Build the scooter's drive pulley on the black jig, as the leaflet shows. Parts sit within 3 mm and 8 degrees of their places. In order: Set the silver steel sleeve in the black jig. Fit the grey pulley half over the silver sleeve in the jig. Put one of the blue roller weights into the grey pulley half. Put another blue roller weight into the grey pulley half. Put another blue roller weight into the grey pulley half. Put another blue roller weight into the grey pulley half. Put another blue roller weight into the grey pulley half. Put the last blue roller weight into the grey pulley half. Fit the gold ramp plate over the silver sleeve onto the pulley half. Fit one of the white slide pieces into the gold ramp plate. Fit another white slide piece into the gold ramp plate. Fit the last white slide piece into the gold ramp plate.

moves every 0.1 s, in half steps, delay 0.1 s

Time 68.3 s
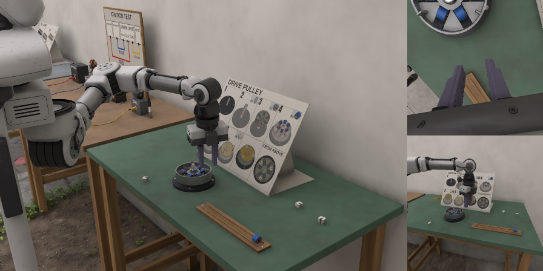C521 R500645551499600508596499527029e423587597

R529500434510538502500e569488473
R531500436510538502500e568488469
R529500434510538500500e567490467
R529500434508538499500e563492466
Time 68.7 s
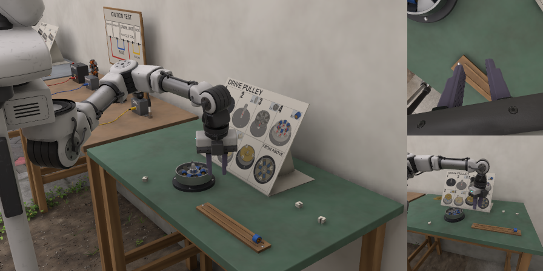C521 R507645537501599516600499500029e438584591

R529500434508538499500e561492464
R529500434511538498500e560492459
R529500434511538498500e558494457
R529500434509538497500e554494458
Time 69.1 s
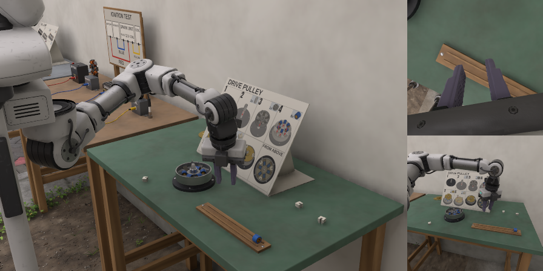C521 R513645523507597522596499472029e451582583

R531500436509536495500e550494458
R529502436509538495500e548496455
R529502434509538495500e546498453
R529504434507538493500e540498458
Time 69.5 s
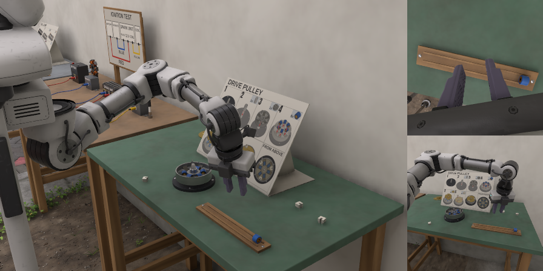C521 R519645509516595525585500447029e462581574

R529508434507538493500e538500458
R529514434507538493500e538504458
R529522434507536493500e538510458
R526534444505528495500e533516463
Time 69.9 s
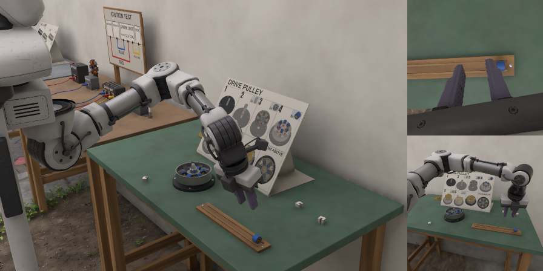C521 R525647495527593525567500426029e471581565

R522542453503518496500
R515540472500508498500
R504530487
R500514498
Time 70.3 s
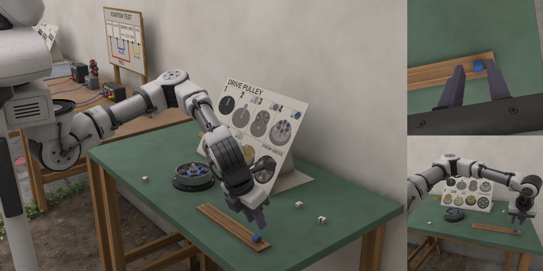C521 R529655487532592524558501419029e477585557

hold
hold
hold
R500510500500502500500
R500520498
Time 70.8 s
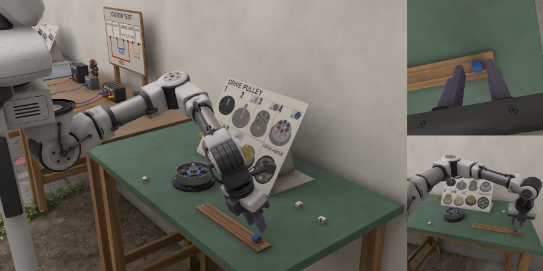C521 R529656487532592523558500418029e477586557

R500530498
R500534500
R500530502
R500520500
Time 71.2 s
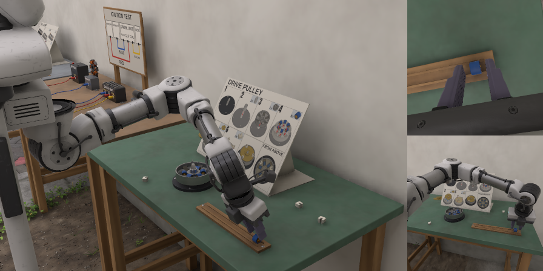C521 R529663487532592523557501418029e478590557

R500508500
R500502500
hold
R500500500500500498483
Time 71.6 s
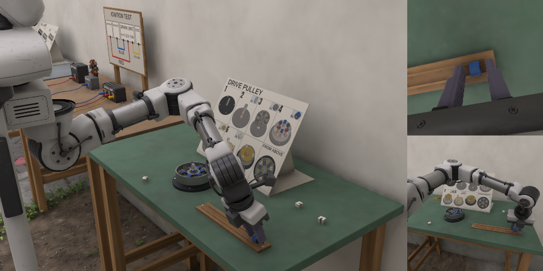C521 R529664487532592523557500418029e479591557

Re498490500
hold
hold
hold
